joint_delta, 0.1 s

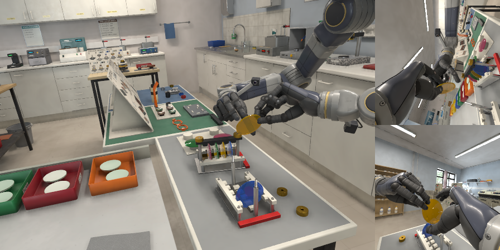R joints 83 44 -94 86 139 -64 -66, 431 -140 1036, -3 88 -48, 58 41 70, 80, tips 14 -1 124, 24 94 126, 6 94 126, -10 41 65, -21 40 59. L joints 57 18 -115 115 -18 -23 -10, 398 -121 1051, 82 -33 -47, 3 84 -54, 0, tips 15 -39 124, 24 -52 125, 7 -53 125, -10 -43 55, -22 -42 51. Torso joints 658. Base. Camera 712 428 1274, -21 -91 -35, -96 25 -8

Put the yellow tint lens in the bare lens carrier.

R525542507515491508536501t500500500i500501500m500500500r500499500l500500500 L514571484515526480507500t502488496i499506497m499505498r500500500l500500500 B500500500
